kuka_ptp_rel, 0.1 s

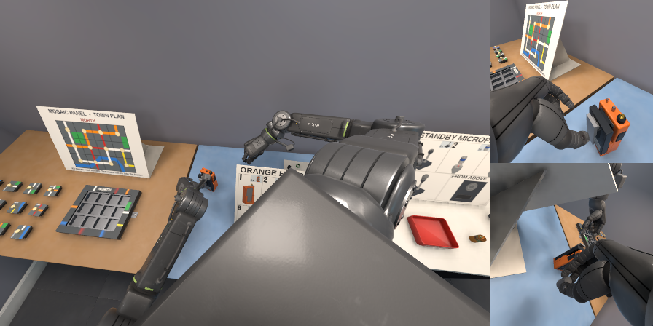R joints -26 66 2 104 -70 51 88, 360 -346 153, 20 10 -97, 21 97 15, 6, tips 13 30 104, 20 48 106, 5 49 105, -9 36 47, -18 35 42. L joints 23 4 -68 95 -15 -71 105, 439 -134 141, 17 -52 -84, -94 -34 2, 26, tips 13 -13 104, 13 -66 105, 5 -36 62, -8 -34 55, -18 -33 50. Torso joints 881. Base. Head -45 57. Camera 101 -53 738, 38 -39 -84, -71 -70 0

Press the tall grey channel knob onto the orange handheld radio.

R: PTP_REL {A1 8.66, A2 -2.17, A3 -5.85, A4 0.54, A5 -5.15, A6 2.46, A7 6.50}
R: GRIP(0.0)
L: GRIP(25.5)
